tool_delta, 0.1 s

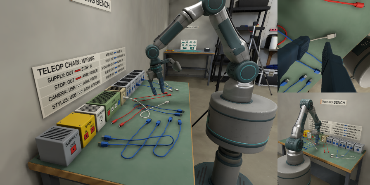R 141 332 949, 27 96 5, 94 -27 18, 33. Base. Camera 1239, 0 34 94, 100 0 0

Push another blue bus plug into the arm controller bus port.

R450512505500510464503 B500500500
